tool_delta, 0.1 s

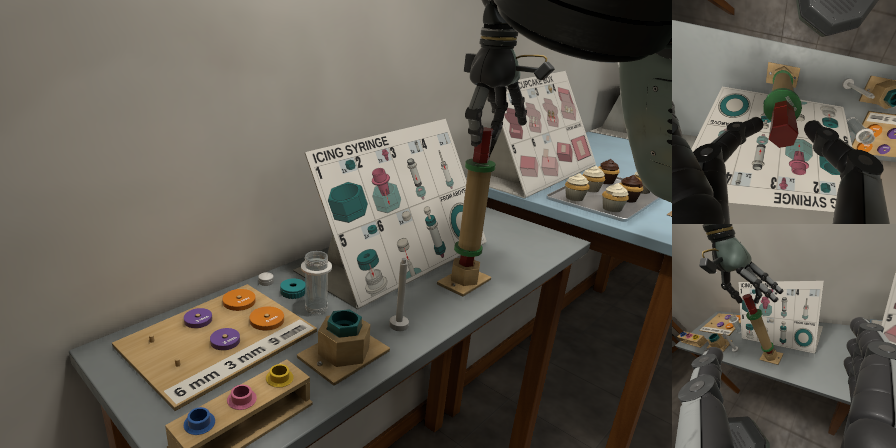R 575 174 924, -89 30 35, 39 10 91, 126, tips 0 -75 145, 23 74 147, 0 74 147, -23 74 147. L 269 237 926, -1 100 -1, -66 -1 -75, 43, tips 0 31 145, 23 -102 129, 0 -29 147, -23 -102 129. Base. Camera 545, 1 41 91, 100 -2 0

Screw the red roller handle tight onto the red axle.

R500500500 L499500501500501448501t500500500i500500500m500500500r500500500 B500500500
